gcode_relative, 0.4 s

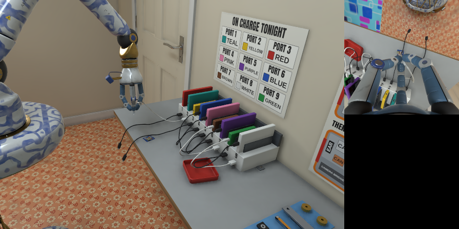R 483 54 923, -4 -26 -97, 25 93 -26, 4, tips 0 -8 146, 10 4 147, -10 5 147. Base. Camera 198 -784 1367, 42 77 -47, 89 -46 4

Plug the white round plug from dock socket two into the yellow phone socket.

G91 G1 X19.7 Y-5.2 Z5.9 A-5.0 B0.4 C15.7 S0.0
